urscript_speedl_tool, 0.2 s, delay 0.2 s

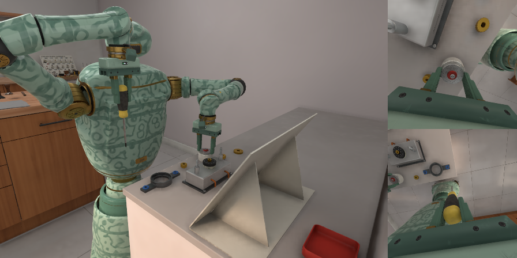R -216 151 717, -1 100 1, -64 0 -77, 29. L 60 402 914, 0 100 0, -87 0 50, 49. Base. Camera 447, 1 32 95, 100 -2 0

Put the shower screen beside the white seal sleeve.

speedl(in_tool([0.000, 0.000, 0.000, 0.00, 0.00, 0.00]), a=5) # right
rq_move(211) # right
speedl(in_tool([0.000, -0.003, -0.015, 0.00, 0.00, 0.02]), a=5) # left
rq_move(106) # left
set_base([0.000, 0.000, 0.00])
